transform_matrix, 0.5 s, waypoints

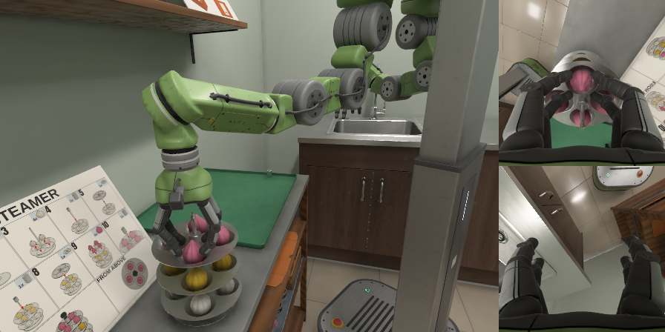R 410 -341 212, 0 0 -100, 0 100 0, 126, tips 18 -74 147, 18 74 147, -18 74 147, -18 -74 147. L 84 768 180, 0 0 -100, 65 76 0, 28, tips 19 22 146, 18 -22 146, -18 -22 146, -18 22 146. Base. Camera -342 1002 490, 70 -63 -33, -68 -73 -5
right matrix: -1.000 0.000 -0.001 0.410 0.000 1.000 -0.001 -0.341 0.001 -0.001 -1.000 0.212; gripper: 0.126; thumb: 0.018 -0.074 0.147; index: 0.018 0.074 0.147; middle: -0.018 0.074 0.147; ring: -0.018 -0.074 0.147
left matrix: -0.757 0.653 0.003 0.084 0.653 0.757 0.002 0.768 -0.001 0.003 -1.000 0.180; gripper: 0.028; thumb: 0.019 0.022 0.146; index: 0.018 -0.022 0.146; middle: -0.018 -0.022 0.146; ring: -0.018 0.022 0.146
base: 0.000 0.000 0.000

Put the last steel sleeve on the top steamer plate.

right matrix: -1.000 0.000 -0.001 0.409 0.000 1.000 0.001 -0.341 0.001 0.001 -1.000 0.212
left matrix: -0.855 0.517 0.042 0.112 0.517 0.856 -0.024 0.738 -0.049 0.001 -0.999 0.231; gripper: 0.030; thumb: 0.019 0.023 0.146; index: 0.018 -0.022 0.147
